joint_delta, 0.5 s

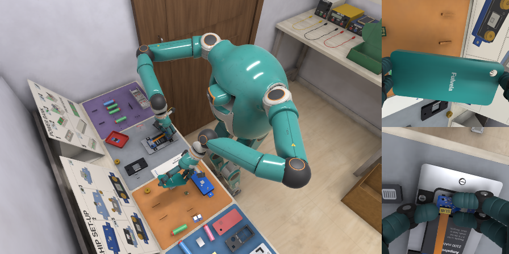R joints 90 48 -79 109 89 -82 -30, 400 -88 22, -8 -1 -100, -33 94 2, 13, tips 0 -16 129, 12 15 131, -12 15 131. L joints 86 77 -72 127 -125 69 83, 516 217 129, 61 -4 -79, 79 8 61, 120, tips 0 70 145, 12 -66 147, -12 -68 147. Torso joints 466. Base. Camera 691 628 1008, -33 -54 -78, -85 53 0

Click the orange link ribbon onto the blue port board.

R493495496495491505499501t500500500i500500500m500500500 L500500500500500500500485t500488503i500510502m500509502 B500500500
